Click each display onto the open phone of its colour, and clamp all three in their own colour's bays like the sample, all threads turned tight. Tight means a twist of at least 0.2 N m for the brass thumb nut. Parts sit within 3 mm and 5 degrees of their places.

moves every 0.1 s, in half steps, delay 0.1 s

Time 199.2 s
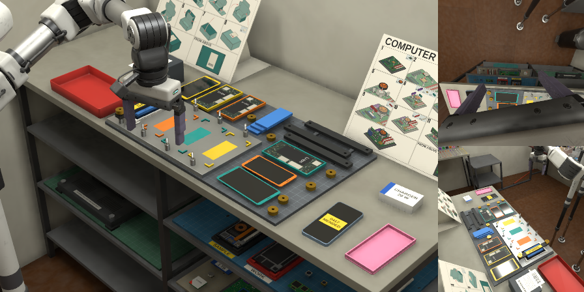C532 R456695576501600500413501550110e412653652

hold
B501498500
B502494500
B505488500
B508482500
B510476500
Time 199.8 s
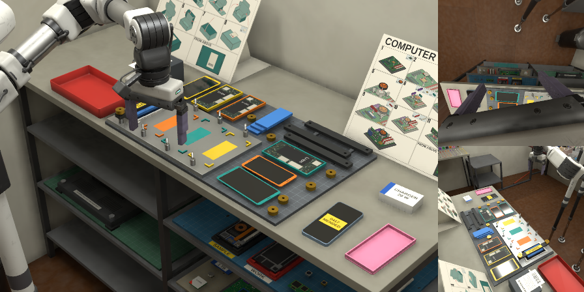C532 R460695575501600500413501550110e416653652

B512471500
B514466500
B516463500
B517459500
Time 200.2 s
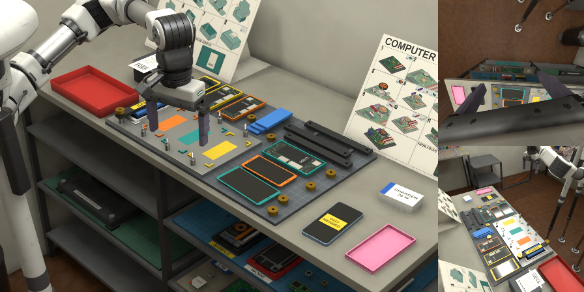C532 R471695574501600500413501550110e426653650

B518457500
B519455500
B519455499
B519455499
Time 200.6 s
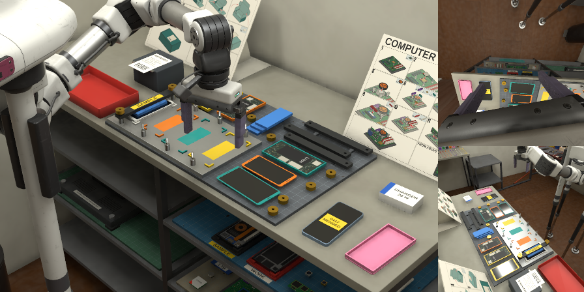C532 R489695571501600500413501550110e444653648

B518457500
B518459500
B516462500
B515465500
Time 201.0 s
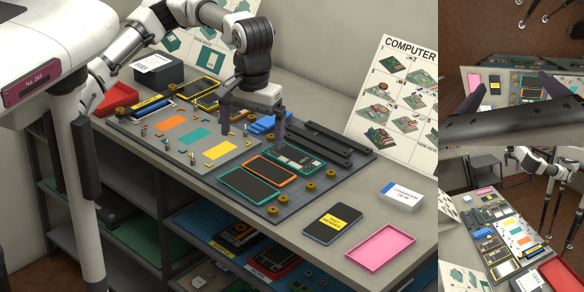C532 R510695568501600500414501550110e468653645

B513469500
B511474500
B508480500
B506486500
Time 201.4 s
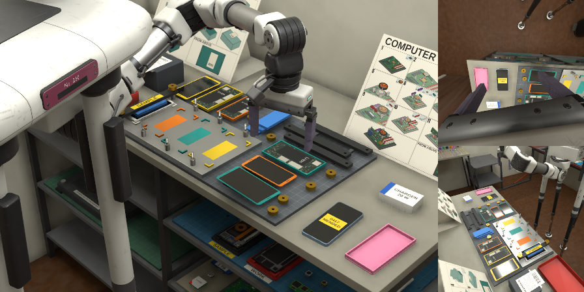C532 R522695567501600500414500550110e478653643

B503492500
hold
hold
hold
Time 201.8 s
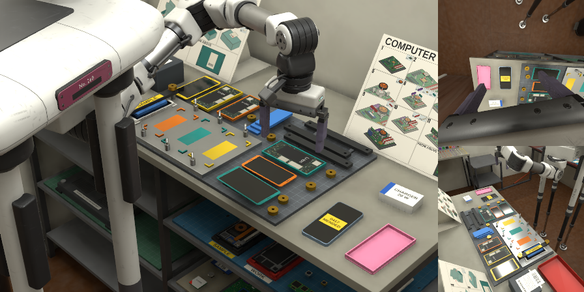C532 R527695566501600500414500550110e482653643

hold
hold
hold
hold
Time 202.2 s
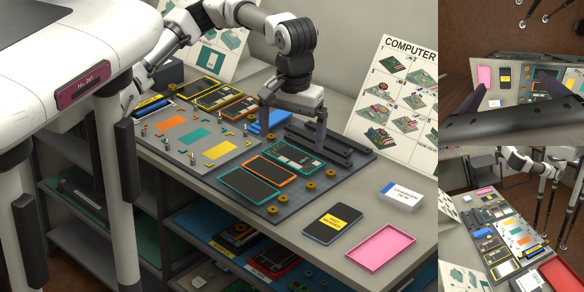C532 R526695566501600500414501550110e482653643

R502512517500492500473
R505526538500482500500
R510542564500472500500
R512552579500464500500
R514558590500460500500
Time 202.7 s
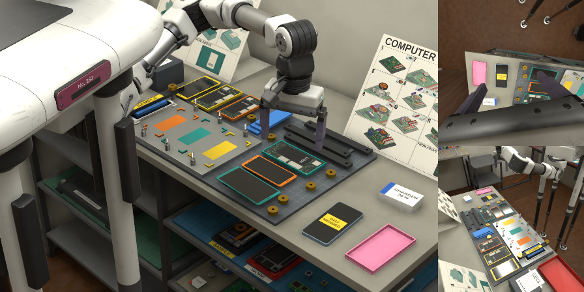C532 R527699573501600500409501541099e478655647

R514560591500458500500
R514558591500458500500
R516558590500460500500
R516560590500460500500
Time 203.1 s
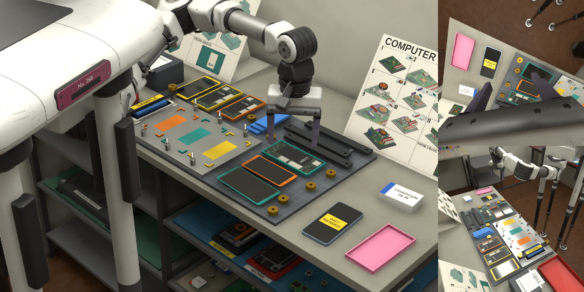C532 R530713593501600500400501509083e466662658

R514560590500460500500
R514560590500458500500
R514558590500458500500
R516560590500458500500
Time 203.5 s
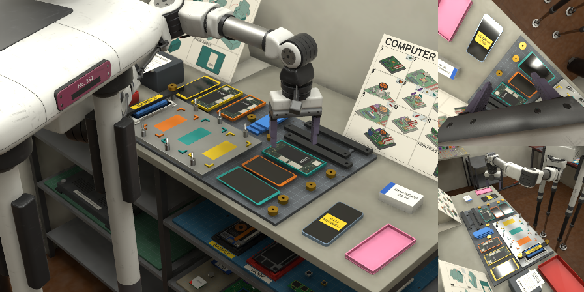C532 R534725612500600500402500480083e459667664

R516558590502460500500
R515558588502460500500
R515556588500460500500
R512554581500464500500
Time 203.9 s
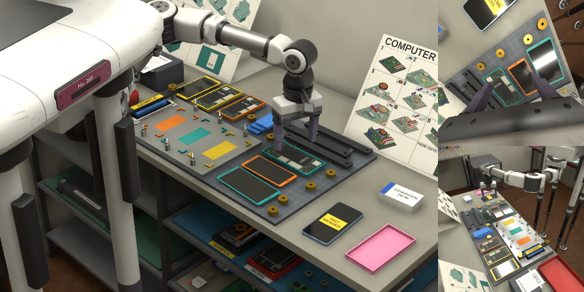C532 R536737630500600500411500454083e454673667

R510548570500468500500
R510538556502472499500
R508532543500476498500
R505524530500486500500
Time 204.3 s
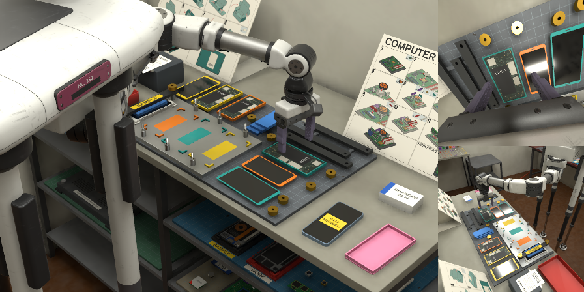C532 R538745642500600500422500437083e453677668

R502518517
R503510507
hold
hold
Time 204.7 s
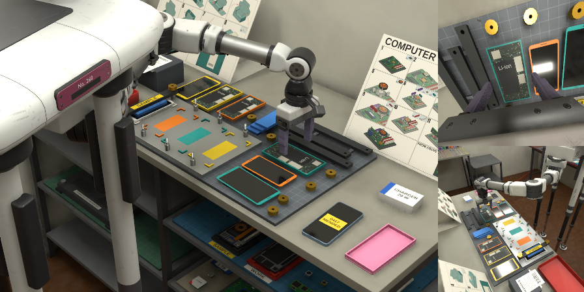C532 R539749647500600500427500432083e453679668

hold
R498516501502498499500
R495532505
R495540505
R497534503
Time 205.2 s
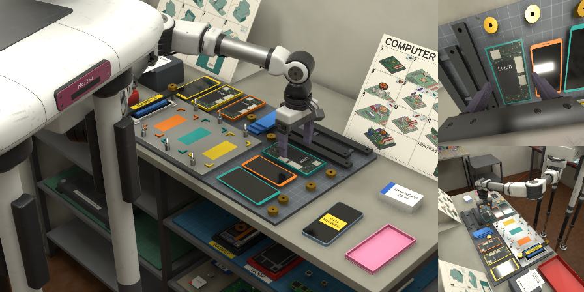C532 R539752647501600501427501432083e452680669

R500528500
R500520500
R500510500
hold
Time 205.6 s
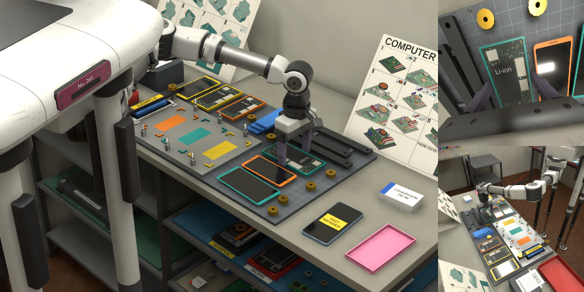C532 R538758647501600501427501431083e453683669

hold
R500500500500500500495
hold
R498500500
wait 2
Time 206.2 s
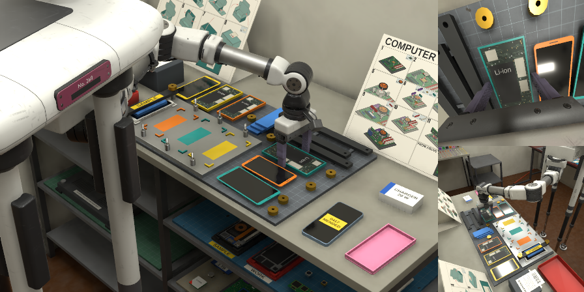C532 R538759647501600501427501432078e452683669

R500500500500500500495
hold
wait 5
R500486500
R500470500
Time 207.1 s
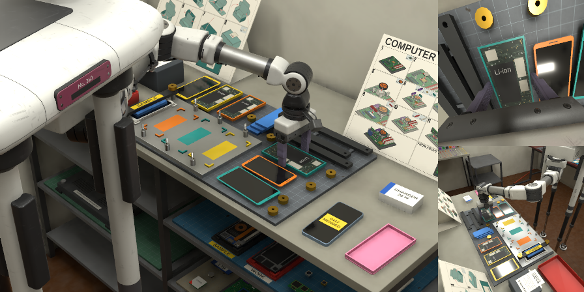C532 R538758647501600501427501432077e452683669

R500446502
R495430503500498500500
R482434508500490500500
R468452513500480500500
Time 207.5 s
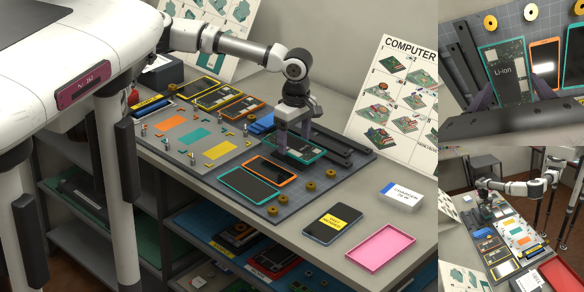C532 R538747648501600501428501431077e451678669

R454474520500470500500
R445488526500462500500
R438496529500460500500
R436498528500458500500
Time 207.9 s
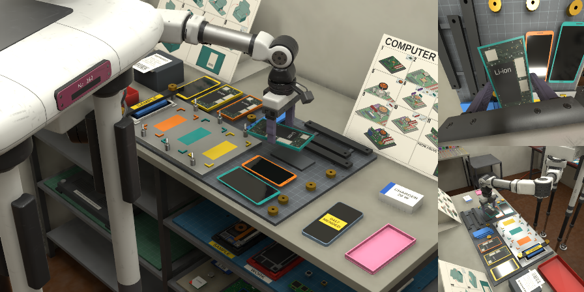C532 R528743652501600501445501417077e442674671

R436500528500458500500
R436500528500460502500
R435500530500460502500
R437498531500460500500e432500501
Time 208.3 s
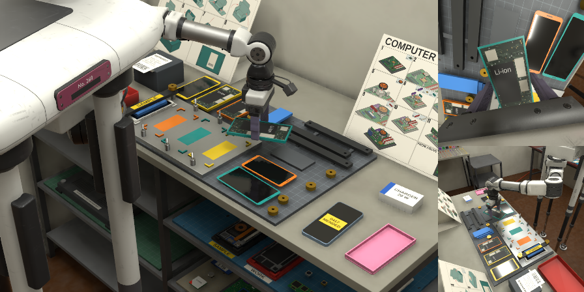C532 R515743658501600501471501404077e428671672

R437498531500458500500e431500498
R436500528498460500500e432496494
R436500528500460500500
R436498528500460500500
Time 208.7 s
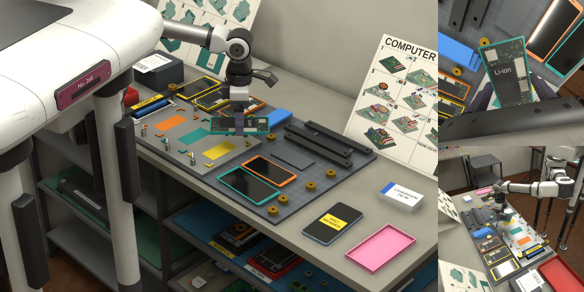C532 R502743664501600501499501400077e415671672

R438498529500458500500
R437498531500458502500
R436500528500460502500
R436500528500460500500
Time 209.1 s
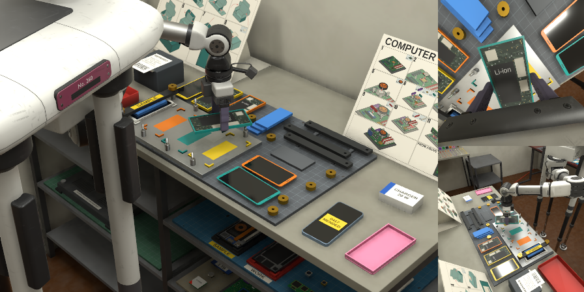C532 R489743670500600501528501404077e402669669

R438502529500460500500
R445508526500460500500
R454522520500462500500
R466536515500468500500
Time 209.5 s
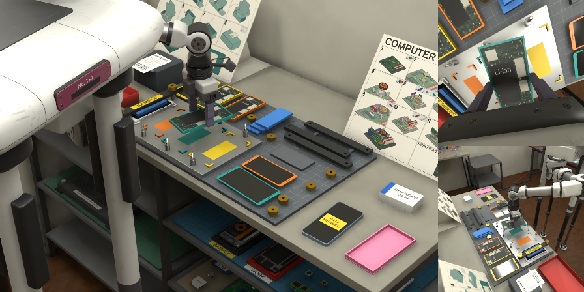C532 R477744675501600501554500416077e390667665

R481544510500476500500
R493544504500482500500
R498534501500488500500
R500522498500494500500
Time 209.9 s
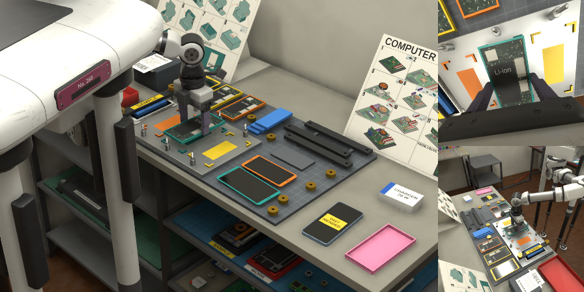C532 R473753677501600501568500426077e387671664

hold
R500502500500498500500
hold
hold
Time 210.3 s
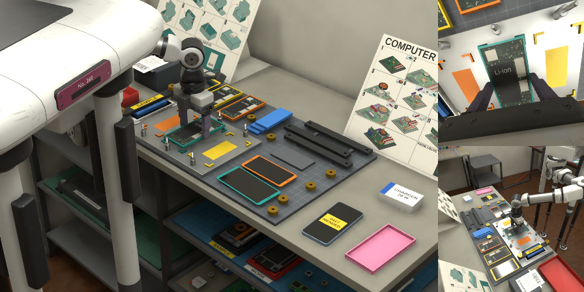C532 R473755677501600501569500427077e387672665

hold
R500502498
R499506498500502502500
R499510498
R498510500
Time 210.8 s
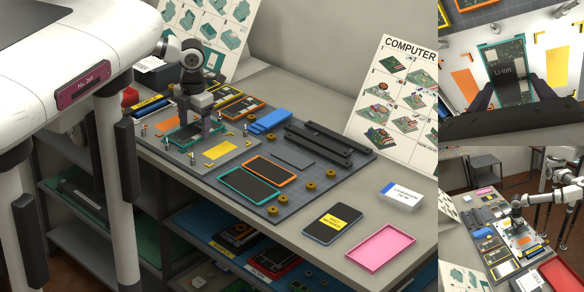C532 R473755676500600501568501427077e387672665

R500510500
R500508500
R500506500
hold
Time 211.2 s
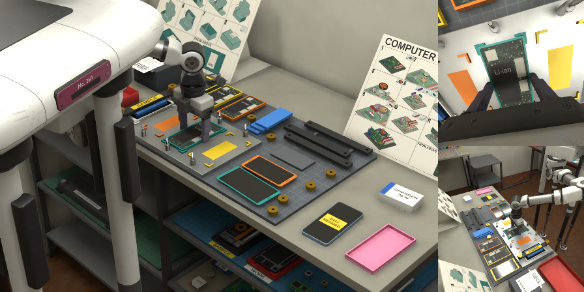C532 R473757676500600501568501427077e388673665

hold
R500502500500500500510
R500502500500500500507
hold
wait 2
